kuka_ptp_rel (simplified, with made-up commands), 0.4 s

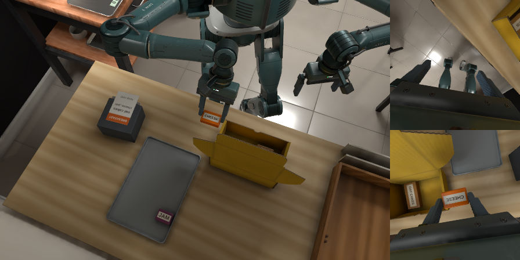R joints 105 49 -93 123 -102 96 -80, 440 -211 141, 37 -20 -91, -47 -88 1, 59. L joints 99 37 -84 111 101 -98 75, 399 119 146, 0 0 -100, 0 -100 0, 110. Torso joints 348. Base. Camera 878 -299 1014, -41 3 -91, 12 99 -2

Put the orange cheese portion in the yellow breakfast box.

R: PTP_REL {A1 -2.03, A2 -14.23, A3 -0.87, A4 -19.27, A5 -1.54, A6 -2.13, A7 -3.26}
R: GRIP(56.9)
L: PTP_REL {A1 0.11, A2 0.01, A3 0.08, A4 -0.01, A5 0.13, A6 -0.10, A7 0.01}
SET_torso({t1 -1.0})
